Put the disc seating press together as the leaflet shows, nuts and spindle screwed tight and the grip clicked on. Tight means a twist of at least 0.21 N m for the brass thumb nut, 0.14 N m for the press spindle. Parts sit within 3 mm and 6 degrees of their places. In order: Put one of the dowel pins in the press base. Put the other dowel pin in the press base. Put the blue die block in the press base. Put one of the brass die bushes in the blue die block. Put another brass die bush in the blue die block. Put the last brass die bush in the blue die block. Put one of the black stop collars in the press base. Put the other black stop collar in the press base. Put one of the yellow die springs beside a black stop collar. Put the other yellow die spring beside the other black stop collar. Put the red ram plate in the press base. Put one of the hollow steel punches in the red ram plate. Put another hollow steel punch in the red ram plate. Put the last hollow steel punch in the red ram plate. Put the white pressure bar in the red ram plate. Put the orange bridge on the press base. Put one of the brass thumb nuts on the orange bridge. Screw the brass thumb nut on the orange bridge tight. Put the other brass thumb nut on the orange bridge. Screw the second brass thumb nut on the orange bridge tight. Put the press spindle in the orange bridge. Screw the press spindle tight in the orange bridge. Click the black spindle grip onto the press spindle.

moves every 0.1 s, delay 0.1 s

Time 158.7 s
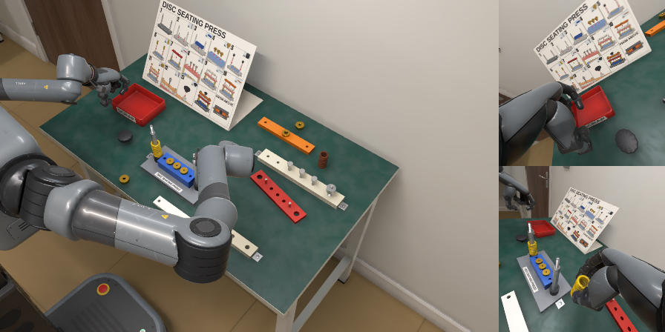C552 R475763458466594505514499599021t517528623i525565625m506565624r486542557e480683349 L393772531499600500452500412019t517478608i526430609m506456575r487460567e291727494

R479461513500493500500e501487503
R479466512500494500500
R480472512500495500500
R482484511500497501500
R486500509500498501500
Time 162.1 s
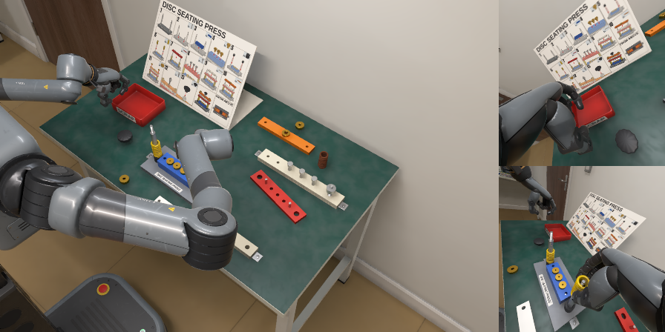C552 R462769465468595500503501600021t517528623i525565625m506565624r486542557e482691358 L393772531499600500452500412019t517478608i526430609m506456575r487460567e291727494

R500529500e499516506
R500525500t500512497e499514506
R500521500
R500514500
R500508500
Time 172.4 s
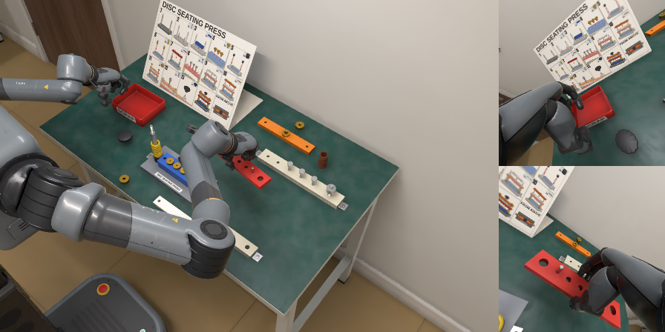C552 R489769468501600500571499570038t516517623i526571625m506571624r486542556e480705361 L393772531499600500452500412019t517478608i526430609m506456575r487460567e291727494

R457472512500496500500e504495512
R456473512499496501500e503498515
R456474512499496501500e502501518
R456477513500496500500e502503521
R455480513500496500500e501505525
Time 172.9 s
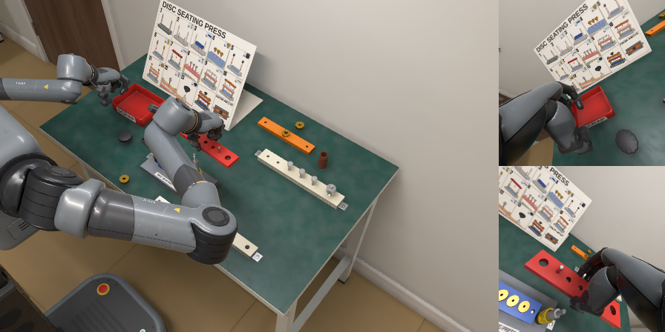C552 R466756474501600500566499575038t517517623i526571625m506571624r486542556e481705370 L393772531499600500452500412019t517478608i526430609m506456575r487460567e291727494

R457486512500497500500e499507527
R461493511500497501500m500487496r500501500e497508526
R468502508e495511521
R478509506500499500500e495510515
R488513503
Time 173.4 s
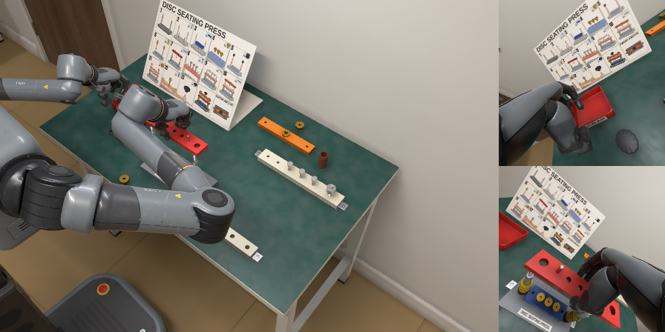C552 R447754479501600500563499578038t516517623i526571625m506571624r486543556e479709382 L393772531499600500452500412019t517478608i526430609m506456575r487460567e291727494

R496511501
R499507500
R500503500
hold
hold
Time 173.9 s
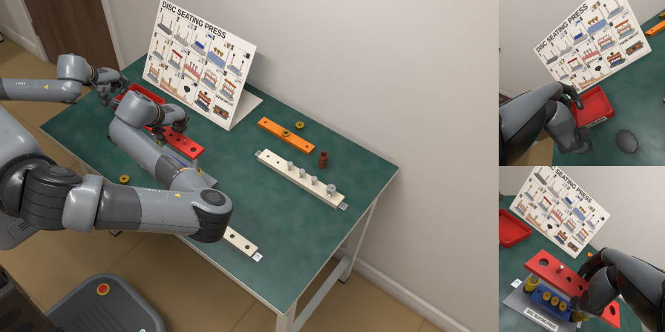C552 R445758480501600500563499578038t516517623i526571625m506571624r486543556e478711382 L393772531499600500452500412019t517478608i526430609m506456575r487460567e291727494

hold
R500501499500500501500
R501504499
R501508500
R500512500
R499514500
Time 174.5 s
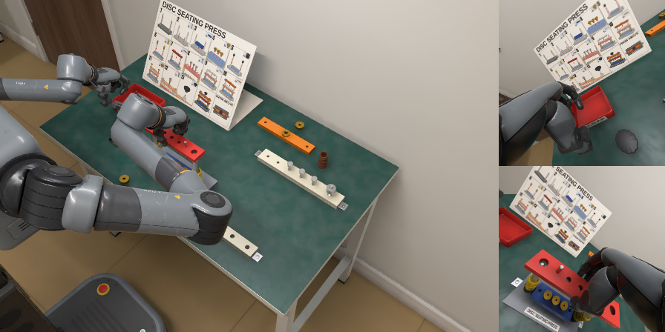C552 R446762480500600500563500578038t516517623i526571625m506571624r486543556e477713382 L393772531499600500452500412019t517478608i526430609m506456575r487460567e291727494

R499514500
R499511500
R500507500
R500505500
R500504499
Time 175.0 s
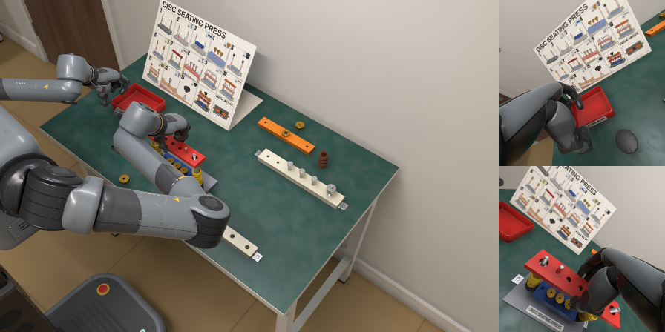C552 R446768480500600500563500578038t516517623i526571625m506571624r486543556e476716381 L393772531499600500452500412019t517478608i526430609m506456575r487460567e291727494

R500502499
R500501500
hold
hold
hold
R500507499500501500500e500500500
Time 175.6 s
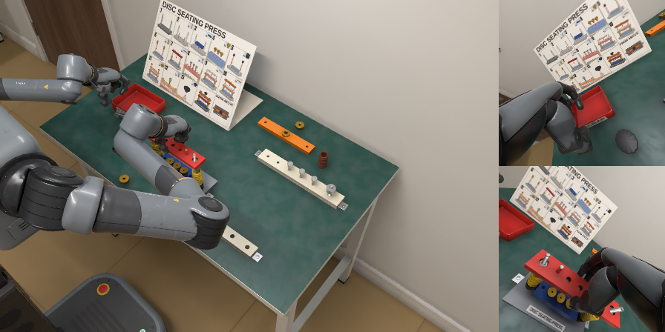C552 R446769480500600500563500578038t516517623i526571625m506571624r486543556e476716381 L393772531499600500452500412019t517478608i526430609m506456575r487460567e291727494

R500515499
R500518500
R500516500
R500512500
R500507500
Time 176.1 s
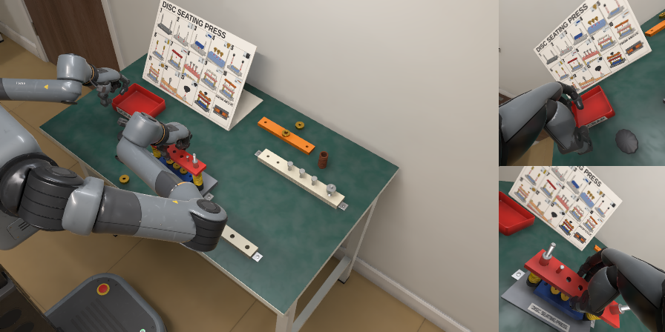C552 R446777480500600500563500577038t516517623i526571625m506571625r486543556e475718381 L393772531499600500452500412019t517478608i526430609m506456575r487460567e291727494

R500504499
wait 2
R500501500
R500502500
hold
R499503499
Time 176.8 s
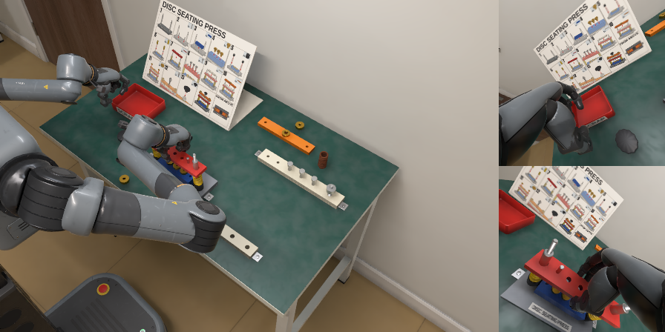C552 R446779480500600501563500577038t516517623i526571625m506571624r486543556e474720381 L393772531499600500452500412019t517478608i526430609m506456575r487460567e291727494

Rt504529493
hold
R500503500
hold
R500504499t503523495i499489497m500490497
Rt501508499i500496499m500497499
Rt500499500i500501500m500501500
Rt500499500i500501500m500501500
Rt500499500i500502500m500502500
Rt500498500i500502500m500502500
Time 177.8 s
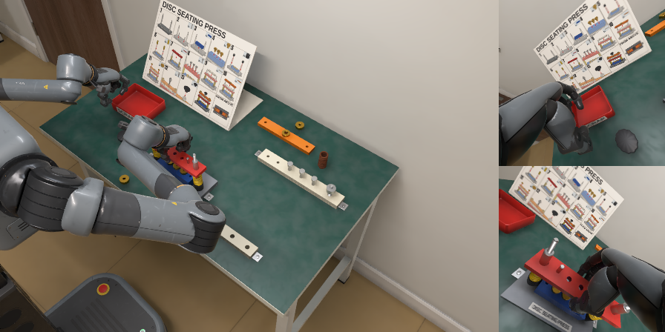C552 R446779480500600500563500577043t516514623i526573625m506573625r486543556e474720381 L393772531499600500452500412019t517478608i526430609m506456575r487460567e291727494

Rt500495500i501507500m500506500r500499502
Rt500493500i501510500m500510500r500499505
Rt501496500r500499505
Rr500499505
Rt500501500r500499505
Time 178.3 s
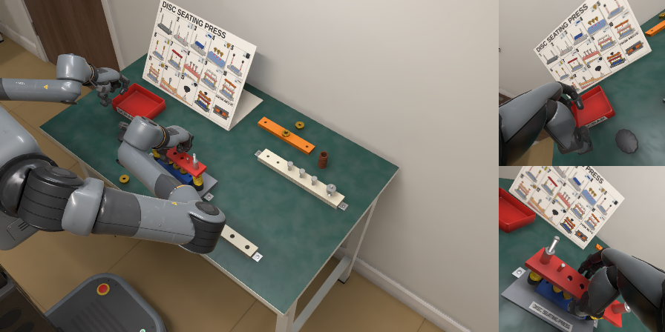C552 R446780480500600500563500577059t517509623i527583625m506583625r487542561e474720381 L393772531499600500452500412019t517478608i526430609m506456575r487460567e291727494

Rr500499504
Rr500499503
hold
hold
R500492500t500502500i500499500m500499500
R500483500t501509500i500496500m500496500r500500499
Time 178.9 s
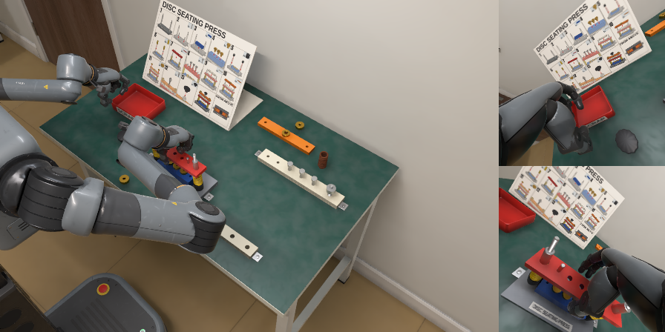C552 R446779480500600500563500577058t517509623i527584625m506584624r487540566e474720381 L393772531499600500452500412019t517478608i526430609m506456575r487460567e291727494

R502474500t500502500i500498500m500498500r500500501e507488501
R506468499500501500500t500507500i500496500m500496500r500500499e509483500
R516462498t500498500i500499500m500499500r500500501
R528463496499501500500t500498500
R539471494499501500500i500501500
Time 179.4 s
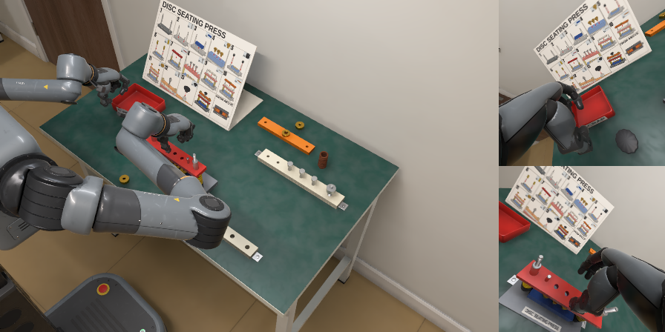C552 R449765479500600501564499577048t517516624i527580625m506580625r487540566e478713380 L393772531499600500452500412019t517478608i526430609m506456575r487460567e291727494

R546481494500502500500
R551490493
R552497493500502500500e504483480
R552502493e503484484
R552505493500502499500
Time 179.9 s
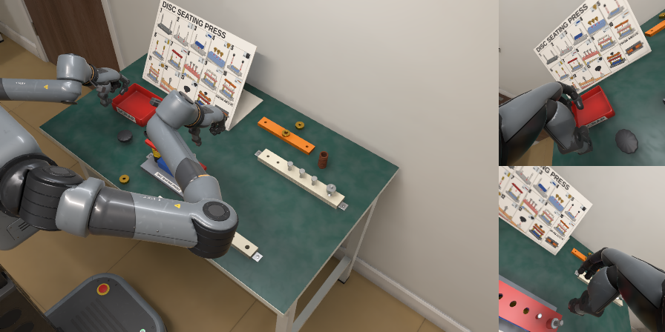C552 R477756476500600500567500575052t517513624i527581625m506580625r487540567e482701368 L393772531499600500452500412019t517478608i526430609m506456575r487460567e291727494

R552508493
R551510493500502500500
R552511493501502500500
R551512493501502499500
R550514493500502499500
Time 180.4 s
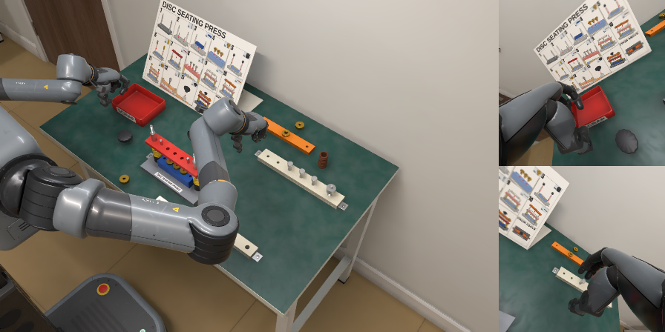C552 R503760473500600500569500573052t517513624i527581625m506580625r487540567e482699365 L393772531499600500452500412019t517478608i526430609m506456575r487460567e291727494

R550515494500502500500
R550517494500502500500e501502512
R549518494500502499500
R547520494
R544523494501502499500
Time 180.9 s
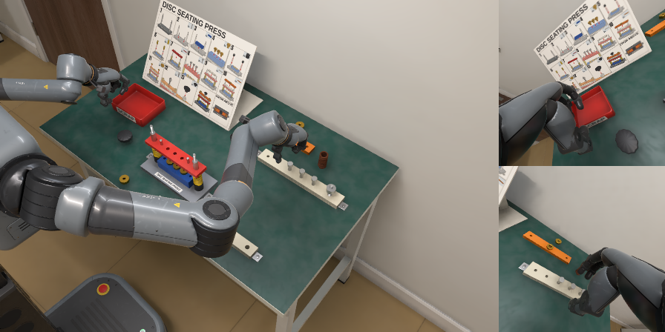C552 R533770470500600499571500570052t517513624i527581625m506580625r487540567e482702372 L393772531499600500452500412019t517478608i526430609m506456575r487460567e291727494

R537525495
R529527496500501499500
R519526498
R510523499
R503518500
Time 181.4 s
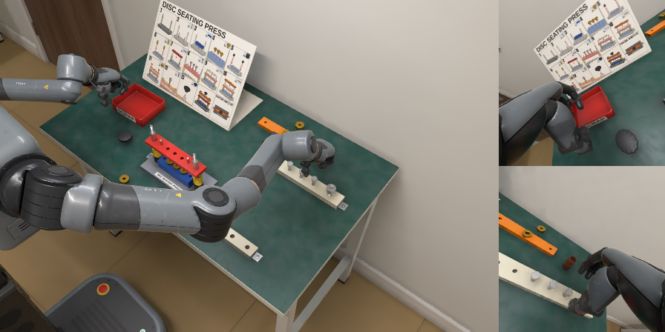C552 R548782467500600500572500569052t517513624i527581625m506580625r487540567e480707381 L393772531499600500452500412019t517478608i526430609m506456575r487460567e291727494

R500512500
R500506500
R500503500
hold
hold
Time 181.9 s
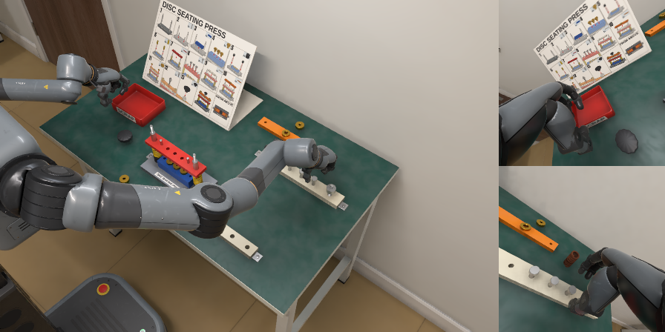C552 R549788467501600500572500569052t517513624i527581625m506580625r487540567e478710384 L393772531499600500452500412019t517478608i526430609m506456575r487460567e291727494

hold
R499506500500501500500t500506500i499495500m500494500
R499512500t500511500i499489500m500489500
R499515501t500507500i500497500m500497500r500500499
R501513500t500500499i500499500m500499500r500500499
R500509500t500503500i500496500m500497500r500500499
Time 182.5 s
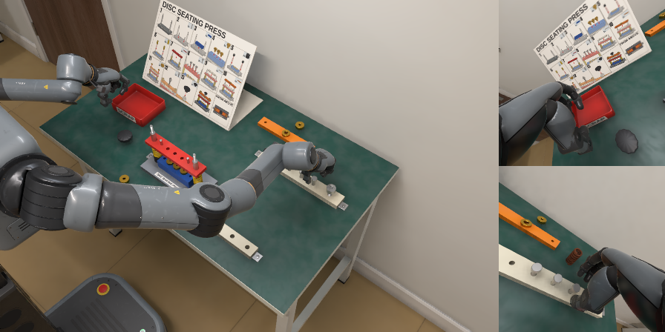C552 R549792468501600500573500568036t517521624i526573625m506573625r487540567e477712387 L393772531499600500452500412019t517478608i526430609m506456575r487460567e291727494

R500504500t501507499i500495499m500495499
Rt501518496i499491498m500491497r500500497
R500501500t500501500i500499500m500499500r500500501
Rt500503500i500498500m500498500r500500501
Rt499492502i500502501m500503501r500500502
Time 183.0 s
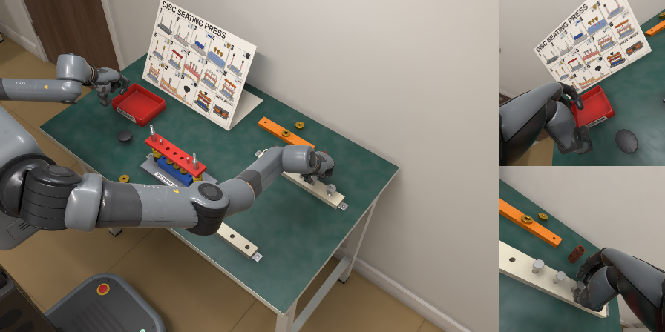C552 R549795468501600500573500568019t517532621i525567623m506567623r487540565e476714388 L393772531499600500452500412019t517478608i526430609m506456575r487460567e291727494

Rm500502501
hold
hold
Rt500503500i500498500m500497500
Rt500505500i500496500m500495500
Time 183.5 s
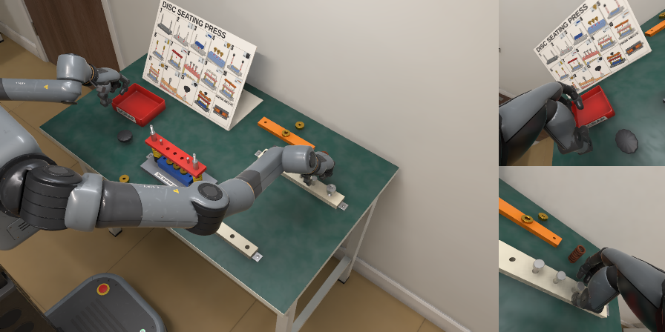C552 R549795468501600500573500568028t516525623i525569624m506569625r487540567e476714388 L393772531499600500452500412019t517478608i526430609m506456575r487460567e291727494

Ri500496500m500495500
Rt500504500i500496500m500495500
Rt500503500i500496500m500495500
Rt500503500i500496500m500495500
Rt500503500i500495500m500495500
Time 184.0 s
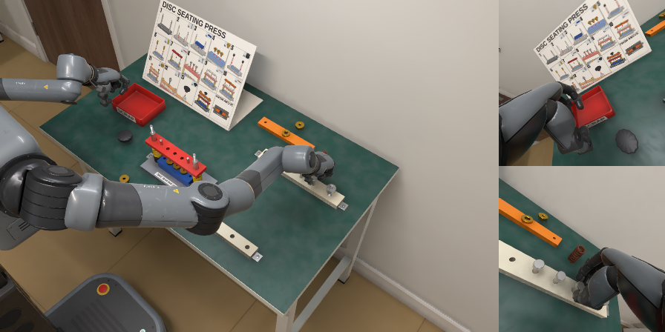C552 R549795468501600500573500568015t517530623i525563625m506561625r487540567e476714388 L393772531499600500452500412019t517478608i526430609m506456575r487460567e291727494

Rt500504500i500495500m500495500
Rt501500500i500499500m500499500
Rt501505498i500499499m500498498r500500499
Rt501510497i500497498m500496497r500500497
Rt501512496i500495498m500495497
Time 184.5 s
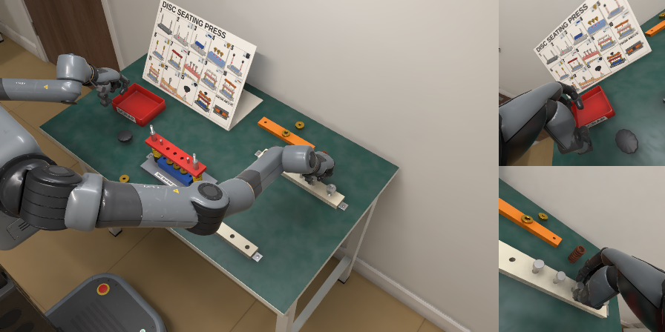C552 R549795468501600500573500568011t517532623i525560624m506558624r487540565e476714388 L393772531499600500452500412019t517478608i526430609m506456575r487460567e291727494

Rm500495498r500500497
Rt501510497r500500497
Rr500500497
Rr500500497
hold
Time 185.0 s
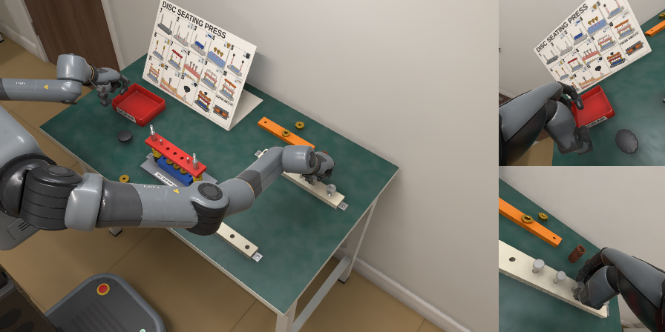C552 R549795468501600500573500568010t517533623i525560624m506558624r487540561e476714388 L393772531499600500452500412019t517478608i526430609m506456575r487460567e291727494

R500498500r500501497
R500492500
R499484500e506490490
R494476500t500509497r500501499e509486483
R488471500e509485477
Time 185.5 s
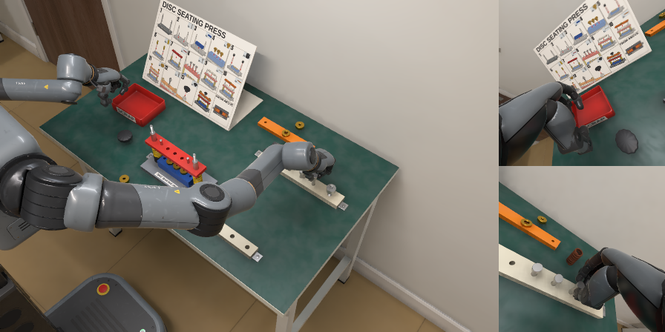C552 R548789468501600500573500568010t517533623i525560624m506558624r487541557e478710384 L393772531499600500452500412019t517478608i526430609m506456575r487460567e291727494

R475471501e507486471
R463472503
R456475504
R453479504
R452481504
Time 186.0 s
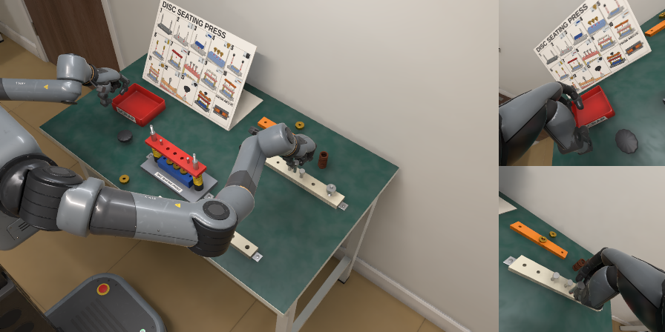C552 R529774469502600500573499568010t516533623i525560624m506558624r487542557e481704369 L393772531499600500452500412019t517478608i526430609m506456575r487460567e291727494

R452483504
R451483504
R450484504e501494494
R450485504
R450486505
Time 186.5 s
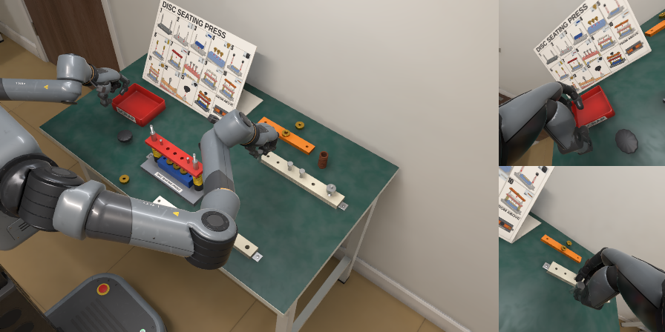C552 R505766471502600501573498568010t516533623i525560624m506558624r487542557e481702364 L393772531499600500452500412019t517478608i526430609m506456575r487460567e291727494

R450488505
R450489505
R449490505
R449491505e500506514
R449494504
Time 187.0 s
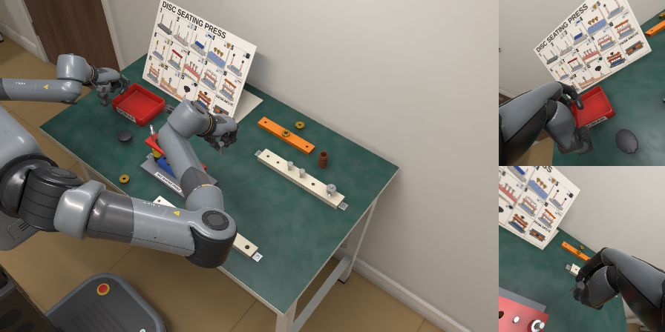C552 R478760473501600501573499568010t516533623i525560624m506558624r487542557e480705366 L393772531499600500452500412019t517478608i526430609m506456575r487460567e291727494

R451497504
R456502504
R463506504
R472511502
R482515501
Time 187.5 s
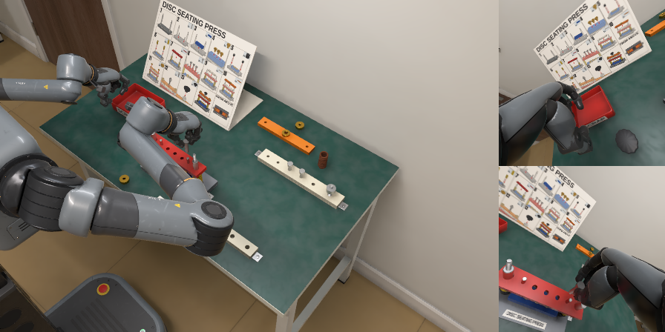C552 R453761474501600501573499568010t516533623i525560624m506558624r487542557e478713376 L393772531499600500452500412019t517478608i526430609m506456575r487460567e291727494

R492513500
R498509500
R500506500
Re501497501
R499501500
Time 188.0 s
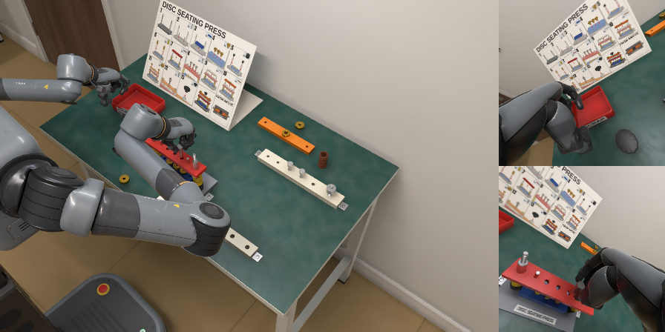C552 R451766474501600500573499568010t516533623i525560624m506558624r487542557e477715377 L393772531499600500452500412019t517478608i526430609m506456575r487460567e291727494

hold
hold
hold
R500501500501499499500
R500502499502499497500
R500503499502500497500
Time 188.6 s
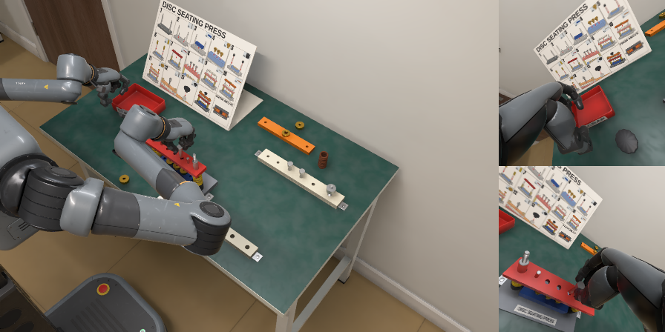C552 R451766474503600502572497569010t516533623i525560624m506558624r487542557e477715377 L393772531499600500452500412019t517478608i526430609m506456575r487460567e291727494

R500503500
R500504500
R500504500
R500504500
hold
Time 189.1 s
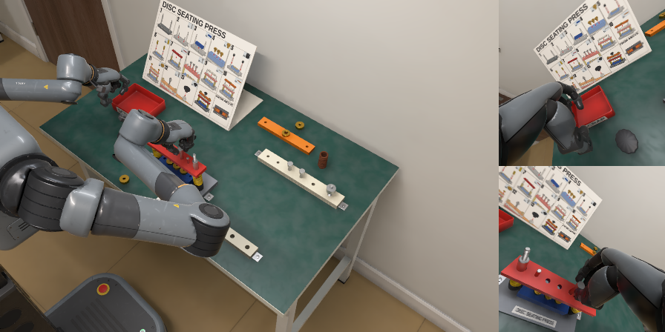C552 R451768475504600503573495569010t516533623i525560624m506558624r487542557e476716377 L393772531499600500452500412019t517478608i526430609m506456575r487460567e291727494

R499501500
hold
hold
hold
R500505499502500500500
R500511499503500499500
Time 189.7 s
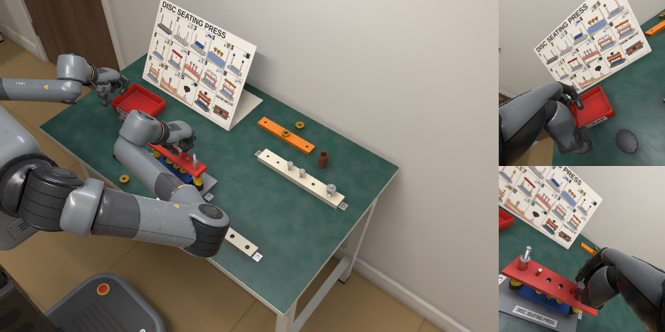C552 R451769475504600503573495569010t516533623i525560624m506558624r487542557e476717376 L393772531499600500452500412019t517478608i526430609m506456575r487460567e291727494

R500514499
R500513499
R500509500
R500505500
R500503500
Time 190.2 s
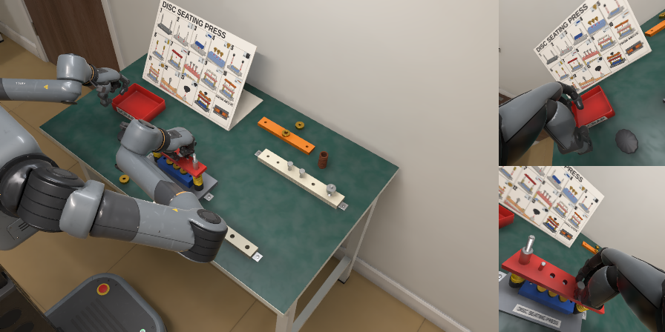C552 R451775474505600505573493568010t516533623i525560624m506558624r487542557e475719375 L393772531499600500452500412019t517478608i526430609m506456575r487460567e291727494

R500502500
hold
hold
Rt501506499m500496499r500501499
Rt500502500i500498500m500499500r500501500
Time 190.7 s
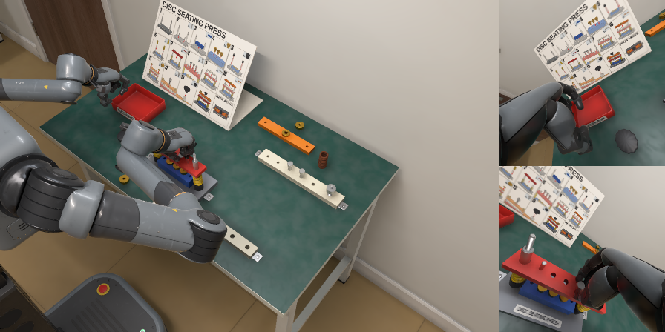C552 R451775474505600505573493568010t516533622i525560624m506559624r486542557e474720375 L393772531499600500452500412019t517478608i526430609m506456575r487460567e291727494

Rt500499500i500501500m500501500r500499500
Rt500499500i500501500r500499501
Rt500498500i500502500m500502500
Rt500497500i500502500m500502500
Rt500493500i501506499m500507499r500500501
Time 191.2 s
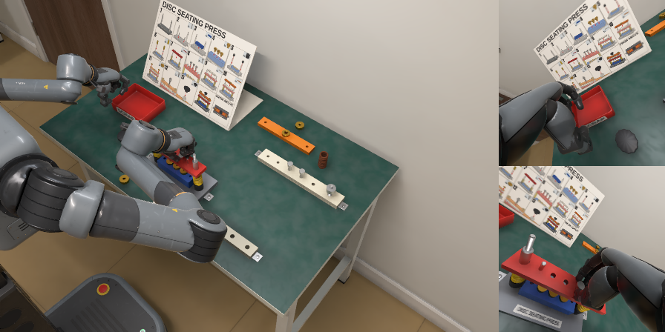C552 R451775474505600505573493568013t516532622i525563625m506561625r487542557e475720375 L393772531499600500452500412019t517478608i526430609m506456575r487460567e291727494

Rt501489501i501506500m500508500r500499505
Rt501488501r500499505
Rt501489501m500503500r500499506
R500502499t500492501i500501500r500499505
Rt500502501
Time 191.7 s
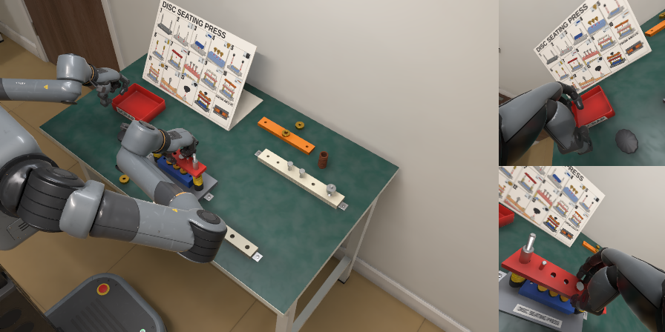C552 R451776474505600505573493568034t517519623i526569625m506569624r487540565e474720375 L393772531499600500452500412019t517478608i526430609m506456575r487460567e291727494

Rt500505500
hold
hold
R500492500t500506499i500498499m500498499r500500499
R501484500t500509498i500496499m500496499r500500497
R503475500t500508498e506488501
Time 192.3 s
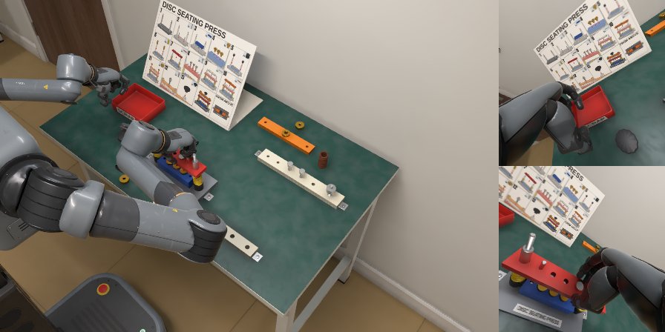C552 R451774474505600505573493568027t517525623i525568624m506568624r487540566e475719375 L393772531499600500452500412019t517478608i526430609m506456575r487460567e291727494

R506468500t500497501i500502501m500502501r500500502e508483500
R517465500e510479495
R529467500499500501500
R540476499
R547486499
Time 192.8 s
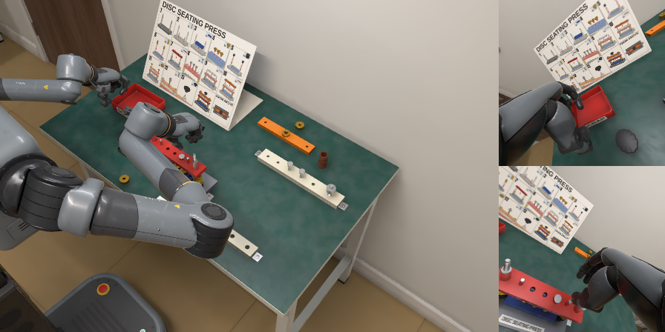C552 R460757475504600505573494568028t517525623i526569625m506569624r487540567e480708371 L393772531499600500452500412019t517478608i526430609m506456575r487460567e291727494

R551495499499500500500
R552501500499500501500
R551506500e502489491
R551509500500500500500e502490495
R550512499499500500500
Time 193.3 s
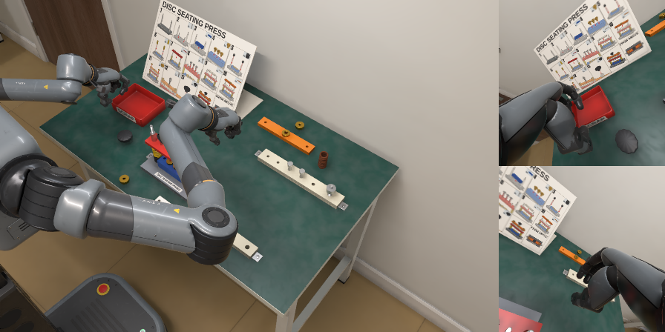C552 R485756475503600503573496569029t517524623i526569625m506569625r487540567e481702366 L393772531499600500452500412019t517478608i526430609m506456575r487460567e291727494

R550513499
R550515499
R549516500500500500500
R548518500
R547520500499500500500
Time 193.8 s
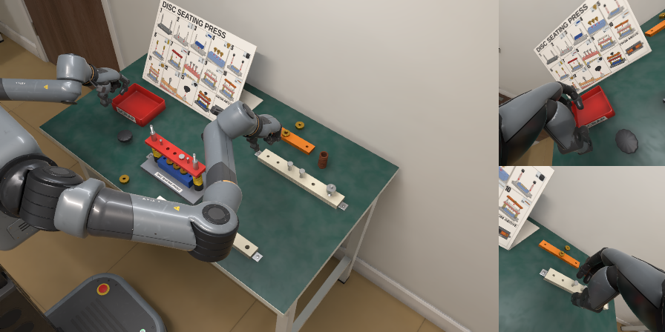C552 R515765475502600501572498569029t517524623i526569625m506569625r487540567e482702369 L393772531499600500452500412019t517478608i526430609m506456575r487460567e291727494

R545523500
R542525500500501500500
R534527499500501500500
R526528500
R516527500
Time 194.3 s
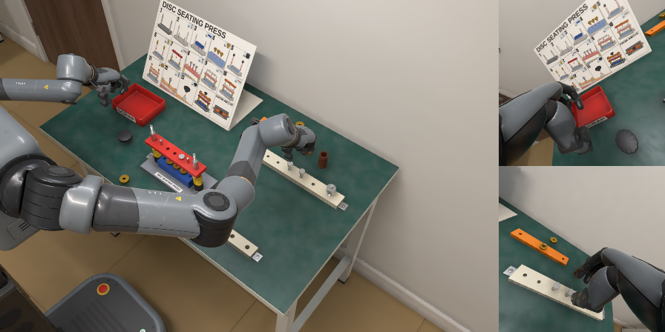C552 R536776475500600500573500568029t517524623i526569625m506569625r487540567e480706378 L393772531499600500452500412019t517478608i526430609m506456575r487460567e291727494

R508524500e496508514
R502518500
R500510501500500500500
R499506500
R499503500
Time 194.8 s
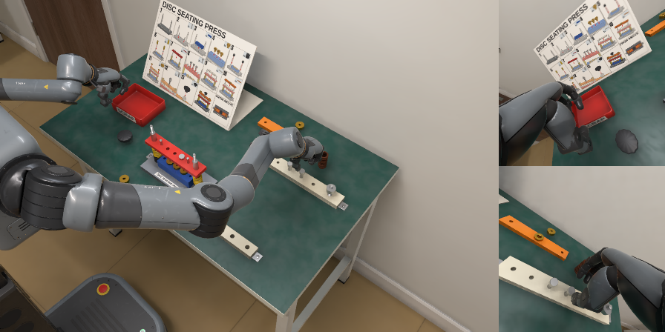C552 R541787475500600500573500568029t517524623i526569625m506569625r487540567e478710385 L393772531499600500452500412019t517478608i526430609m506456575r487460567e291727494

R500502500
hold
hold
hold
R500506500
R499512499
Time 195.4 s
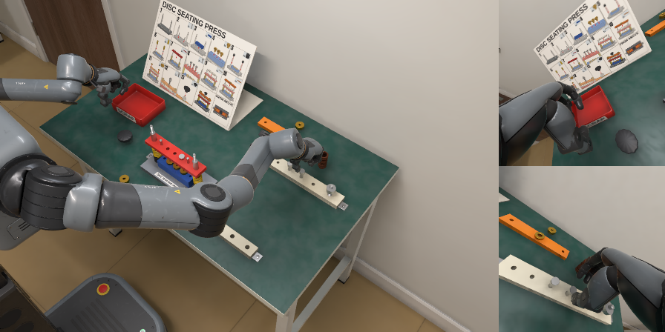C552 R541788475501600500573500569029t517524623i526569625m506569625r487540567e478710385 L393772531499600500452500412019t517478608i526430609m506456575r487460567e291727494

R499515500
R500514500
R500509500
R500504500
R500502500
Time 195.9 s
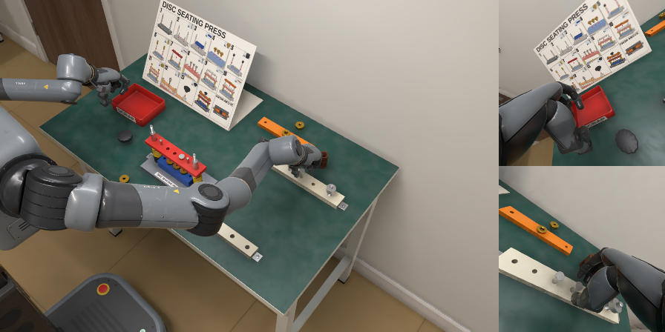C552 R541795475500600500573500568029t517524623i526569625m506569625r487540567e476714388 L393772531499600500452500412019t517478608i526430609m506456575r487460567e291727494

hold
R500501500
hold
hold
hold
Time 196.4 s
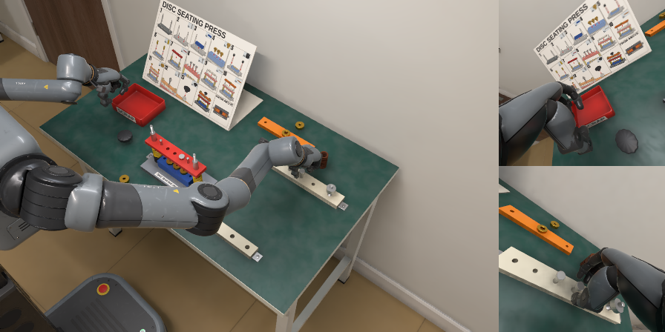C552 R540795475501600500573500569029t517524623i526569625m506569625r487540567e476714388 L393772531499600500452500412019t517478608i526430609m506456575r487460567e291727494

Rt500505500i500495500m500495500
hold
Rt500505500i500495500m500495500
Rt500504500i500495500m500495500
Rt500504500i500495500m500495500
Rt500504500i499495500m500495500
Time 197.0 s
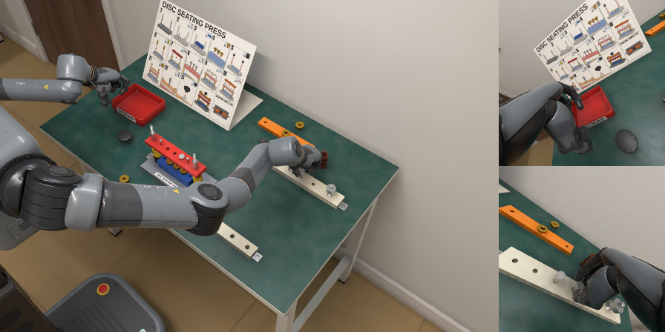C552 R540795475501600500573500569014t517531624i525561625m506561625r487540567e476714388 L393772531499600500452500412019t517478608i526430609m506456575r487460567e291727494

Rt500499500i500498500m500495500
Ri500500499m500495500
Rt500505499i500497499m500499499r500500499
Rt501511497i500495498m500499498r500500497
Rt500508498i500496499m500500499
